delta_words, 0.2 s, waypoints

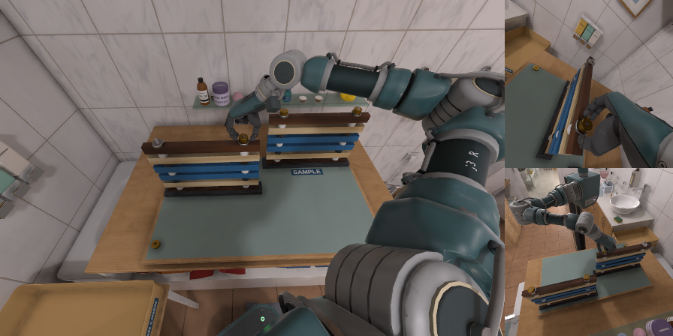R -26 372 440, 0 100 1, -98 0 21, 35, tips 15 22 124, 23 72 126, 6 72 125, -10 41 65, -22 39 60. Base. Head -32 50. Camera 1520, 0 76 65, 100 0 0

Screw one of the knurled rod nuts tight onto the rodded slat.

R left 1 down 1 ccw 25 open 1t500500500i500500500m500501500r500500500l501500500 B500499500 E502500
